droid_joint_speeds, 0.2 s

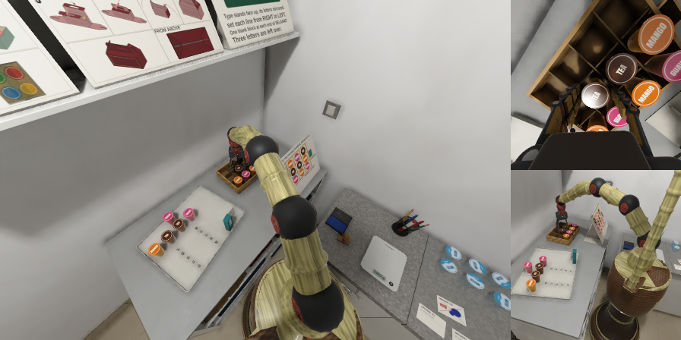R joints -2 50 20 53 0 57 20, 802 33 901, -1 0 -100, -29 -96 1, 65. Torso joints 263. Base. Camera 56 167 1752, 62 -21 -76, -32 -95 0

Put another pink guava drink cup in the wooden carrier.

[-0.01, -0.14, -0.02, 0.07, 0.00, 0.09, 0.01, 0.51, 0.000, 0.000, 0.000, 0.00]
